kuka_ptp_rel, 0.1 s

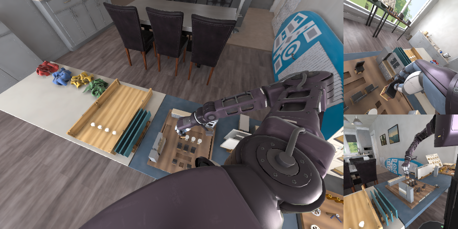R joints 79 77 -125 128 67 -18 -16, 308 -179 192, 3 5 -100, 37 93 6, 1, tips 13 33 104, 20 47 105, 6 46 105, -9 35 47, -18 35 43. Torso joints 801. Base. Head -25 58. Camera 113 -32 748, 48 -22 -85, -42 -91 0

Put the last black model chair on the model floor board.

PTP_REL {A1 0.24, A2 -1.42, A3 -0.47, A4 0.25, A5 7.74, A6 -2.25, A7 -11.53}
GRIP(0.0)
